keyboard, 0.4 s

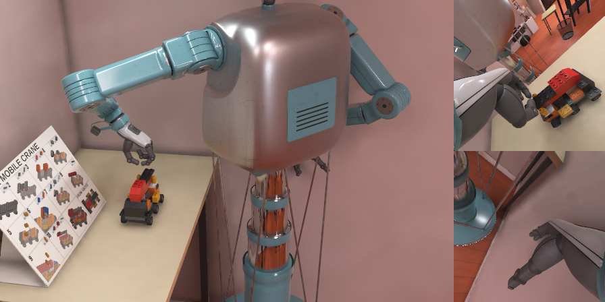R 298 994 1808, 41 91 -5, -78 38 51, 96, tips 15 -12 123, 21 106 124, 4 106 125. L -276 845 1579, 0 100 0, -99 0 16, 0, tips 18 -37 106, 19 -57 108, 7 -43 74. Base. Camera 982, 0 45 89, 100 1 0

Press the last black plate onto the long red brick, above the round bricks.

L> a29 r40 w24 z29 thumb -2 19 5 index -3 -22 5
